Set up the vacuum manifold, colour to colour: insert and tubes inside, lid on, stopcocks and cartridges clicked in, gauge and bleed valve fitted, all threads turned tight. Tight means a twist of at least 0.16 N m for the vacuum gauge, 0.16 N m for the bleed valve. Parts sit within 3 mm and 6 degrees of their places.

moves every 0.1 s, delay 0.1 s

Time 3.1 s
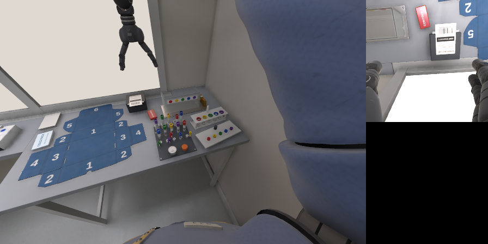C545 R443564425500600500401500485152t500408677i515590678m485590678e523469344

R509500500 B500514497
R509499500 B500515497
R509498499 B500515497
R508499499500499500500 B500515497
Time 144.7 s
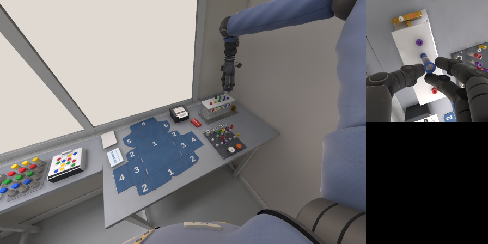C545 R579610438509599488509487401011t500484675i515524678m485510675e613494351

R499476496t500494501i500498500
R497473492t500498501i500496500m500505502e497488495
R493482479501500501500m500503501e510489489
R489496465
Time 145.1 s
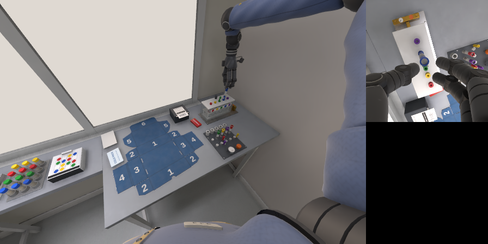C545 R578602436508599488509487401025t500475676i515524678m485521678e613490348

R487509454502500502500
R485517450502500502500
R485523449502500502500
R484526450502500503500e532515487
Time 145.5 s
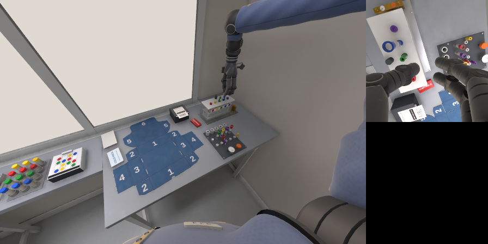C545 R572606418507599492510491401025t500476677i515523678m485523678e626490340

R484528450502500503500e529516488
R484529450502500502500e526518490
R485531451502500502500e523520492
R486531452502500503500e519520494
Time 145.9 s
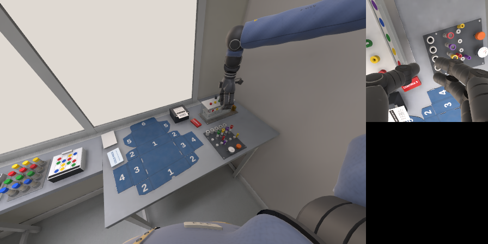C545 R566619398504600496510495401025t500476677i515523678m485523678e638495335

R486531454
R486530456501500502500
R488527463501500502500e518531500
R490522470501500502500e516533501
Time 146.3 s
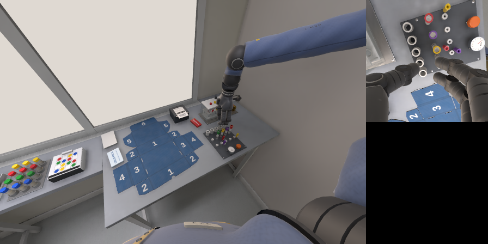C545 R560632380502600499510498401025t500476677i515523678m485523678e645502333

R494517479
R496511487500500501500
R497505494
hold
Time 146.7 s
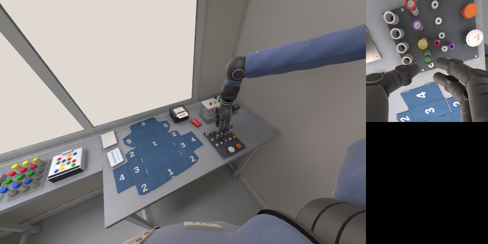C545 R557639372500600500510500401025t500476677i515523678m485523678e648511334

hold
hold
R499504499501500500500
R499509499
R499515499
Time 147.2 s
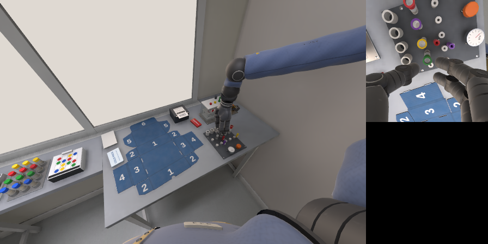C545 R557641372500600500510500401025t500476677i515523678m485523678e649512334

R499517499
R499515498
R500509499
R500504498
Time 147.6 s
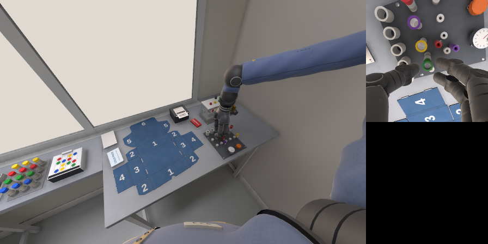C545 R557648372500600500510500401025t500476677i515523678m485523678e648516336

R499500498e499500500
hold
hold
R499499499t500504500i500496500m500496500
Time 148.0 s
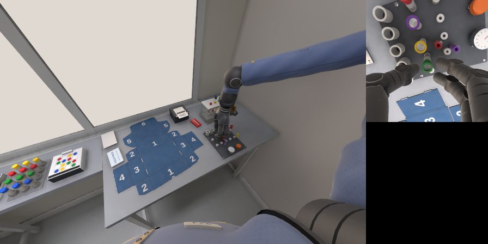C545 R557648372500600500510500401025t500476677i515523678m485523678e647516337

Rt500505500
Rt500505500i500496500m500496500
Rt500505500i500496500m500495500
Rt500505500i500496500
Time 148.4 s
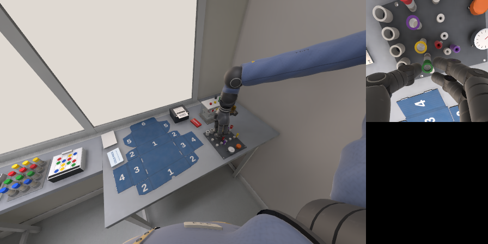C545 R557648372500600500510500401016t500481677i515519678m485519678e648516336

Rt500505500i500496500m500495500
Rt500505500i500496500m500495500
Rt500499500i500501500m500495500
Rt500499500m500495500
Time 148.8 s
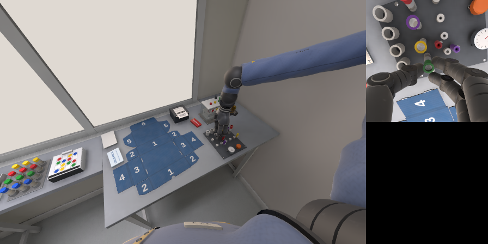C545 R557648372500600500510500401007t500485677i515517679m485513678e648516336

Rm500495500
Rt500507497i500495498m500497498
Rt500519491i500485494m500489494
Rt500529485i500476490m500481490
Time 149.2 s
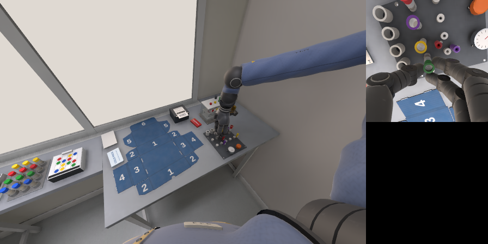C545 R557648372500600500510500401003t500487676i515517678m485507677e648516336

Rt500528484i500473488m500481490
R499497499t500526485i500471487
R499492499
R499484499m500487493
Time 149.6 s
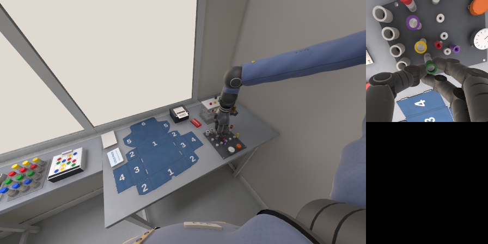C545 R557648372500600500510500401000t500491674i515518678m485500673e648516336

R499472501
R500462505e502483490
R502457514499500499500e500479491
R503454522e497479493
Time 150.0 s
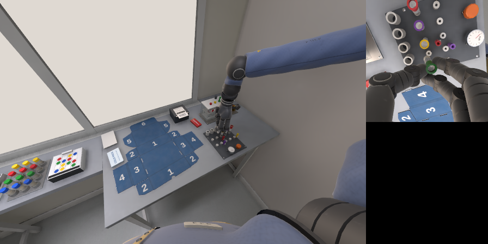C545 R558636374500600500510500401000t500491674i515518678m485500673e649511333

R504458530498500499500e494482497
R505462535498500499500e490484501
R505467540498500499500t500524486i500470486e486486505
R506469542498500498500e483486508
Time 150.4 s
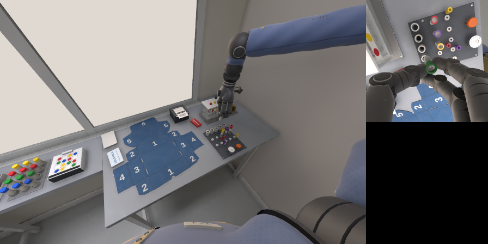C545 R560619388500600497510497401000t500491674i515518678m485500673e646502332

R506473544e479488512
R506477545499500498500e476490514
R507480547498500498500e472491517
R508482547e470493518
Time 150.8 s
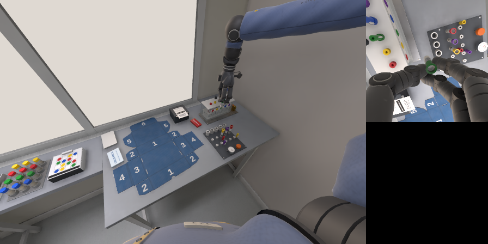C545 R564609407502600494510494401000t500491674i515518678m485500673e638496336

R507484547499500499500e464487518
R506488544499500498500e460484517
R505490539499500498500e463490517
R504494531e471500517
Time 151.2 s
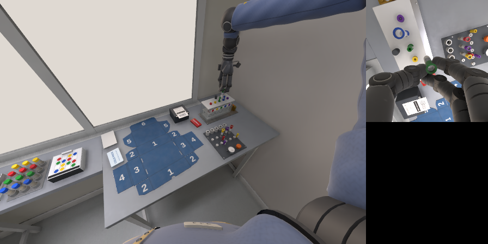C545 R568603426503599490510490401000t500491674i515518678m485500673e623490343

R503499521e481505513
R502501512501500499500t500524487i500469485
R501500504
hold
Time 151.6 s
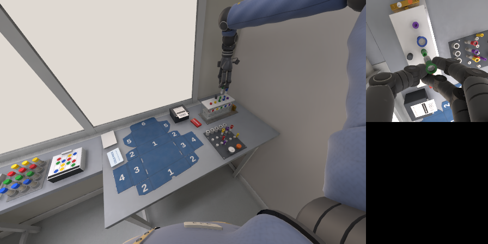C545 R569603435504599490510489401000t500491674i515518678m485500673e615490347

hold
hold
R499504500499500501500
R500510502497500502500
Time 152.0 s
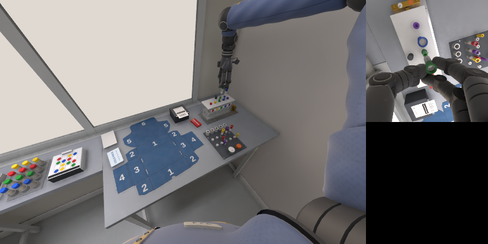C545 R569603435504599490510490401000t500491674i515517678m485500673e615490348

R501512501
R500511500499500501500
R499507498
R499505498
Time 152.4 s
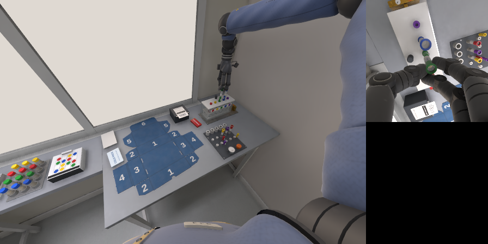C545 R570608436502599487510487401000t500491674i515517678m485500673e614493349

hold
R499502498
hold
hold
R499504498t500523488i500468484
